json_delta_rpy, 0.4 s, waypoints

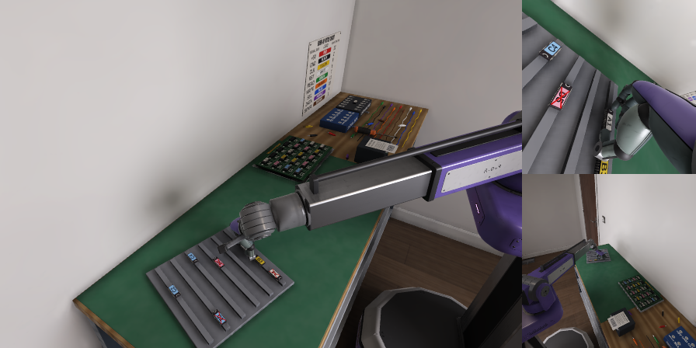R 713 358 14, -10 -11 -99, 74 -67 0, 20, tips 16 21 105, 17 76 105, 6 36 86, -9 31 78, -18 32 70. Base. Camera 462 892 654, 30 -78 -55, -93 -37 2

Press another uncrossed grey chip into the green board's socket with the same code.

{"arm": {"position": {"x": -0.2, "y": -0.2, "z": -1.1}, "rotation": {"roll": 0.4, "pitch": 0.2, "yaw": 0.5}, "grip": 0.12, "thumb": {"thumb_x": 0.9, "thumb_y": 6.1, "thumb_z": -1.2}, "index": {"index_x": 0.9, "index_y": -6.9, "index_z": 0.0}, "middle": {"middle_x": 0.0, "middle_y": 0.3, "middle_z": -0.2}, "ring": {"ring_x": -0.2, "ring_y": -0.6, "ring_z": -0.6}, "little": {"little_x": -0.1, "little_y": 0.5, "little_z": 0.2}}}
